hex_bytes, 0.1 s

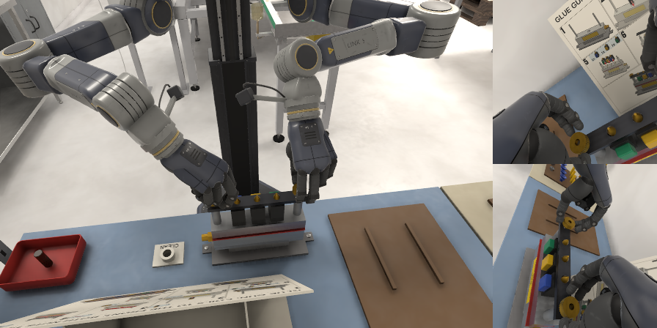R -85 448 381, 0 100 0, 96 0 -30, 30, tips 15 24 124, 23 69 125, 6 69 125, -10 40 66, -21 39 59. L 85 449 399, 0 100 0, -18 0 98, 30, tips 15 -24 124, 24 -69 126, 7 -69 125, -10 -40 66, -22 -40 59. Base. Camera 1483, -3 69 72, 100 4 0

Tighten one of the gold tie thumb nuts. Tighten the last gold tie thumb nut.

8048078057F57F0572B028008008008008008008008008008008008008008008008048008017E9804573B04800800800800800800800800800800800800800800800800800800
